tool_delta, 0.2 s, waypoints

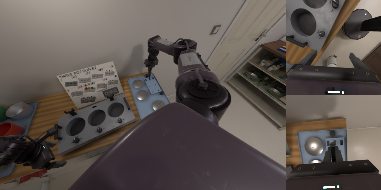R 67 603 713, -7 98 19, 94 0 34, 11. L -414 545 27, 1 100 0, 76 0 -64, 110. Base. Head -49 55. Camera 760, 0 82 57, 100 0 0

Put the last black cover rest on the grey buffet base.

R491465488502499488489 L500500500500500500500 B500500500
